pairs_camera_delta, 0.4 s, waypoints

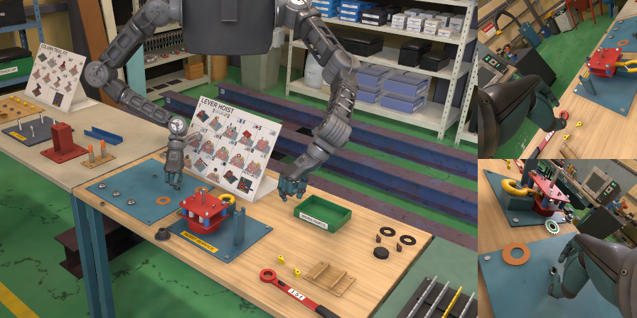R -228 101 1805, -1 88 47, -13 46 -88, 16, tips 17 25 106, 17 69 108, 7 44 74, -10 40 66. L 153 106 1384, -2 88 47, 93 -16 34, 17, tips 15 -25 125, 15 -70 125, 6 -43 74, -10 -40 66. Base. Camera 947, 2 -89 -46

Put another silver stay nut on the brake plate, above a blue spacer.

R: position x=+0 y=+23 z=+10 rotation rx=-0.3 ry=-0.1 rz=-0.3 grip=-1 thumb thumb_x=+0 thumb_y=+0 thumb_z=+1 index index_x=+0 index_y=+0 index_z=+0 middle middle_x=+0 middle_y=+0 middle_z=+0 ring ring_x=+0 ring_y=+0 ring_z=+0 | L: thumb thumb_x=+0 thumb_y=+0 thumb_z=+0 index index_x=+0 index_y=+1 index_z=+0 middle middle_x=+0 middle_y=+0 middle_z=+0 ring ring_x=+0 ring_y=+0 ring_z=+0 | base forward=+0 left=+0 turn_left=+0.0
